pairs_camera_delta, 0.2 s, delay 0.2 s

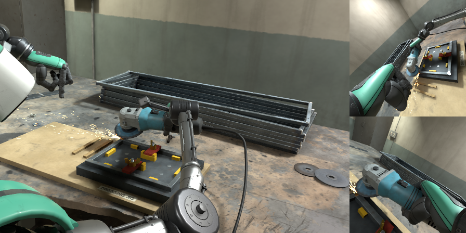R -24 41 1031, -23 68 70, 12 -69 71, 18, tips 17 30 121, 20 70 123, 4 58 121, -12 64 120, -27 69 109. L -326 -65 950, 16 90 41, -93 27 -23, 0, tips 21 -44 80, 18 -45 124, 6 -44 74, -10 -40 66, -23 -38 60. Base. Camera 500, 7 -93 -35

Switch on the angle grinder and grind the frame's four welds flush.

R: position x=+1 y=-2 z=-6 rotation rx=+0.4 ry=-0.1 rz=+0.0 grip=-15 thumb thumb_x=+0 thumb_y=+32 thumb_z=-14 index index_x=+0 index_y=-20 index_z=-5 middle middle_x=+0 middle_y=+1 middle_z=+0 ring ring_x=+0 ring_y=+0 ring_z=+0 little little_x=+1 little_y=-2 little_z=+0 | L: position x=-1 y=-1 z=-1 rotation rx=+0.1 ry=+0.0 rz=+0.0 thumb thumb_x=+0 thumb_y=+0 thumb_z=+0 index index_x=-1 index_y=-2 index_z=+0 middle middle_x=+0 middle_y=+0 middle_z=+0 ring ring_x=+0 ring_y=+0 ring_z=+0 little little_x=+0 little_y=+0 little_z=+0 | base forward=+0 left=+0 turn_left=+0.0
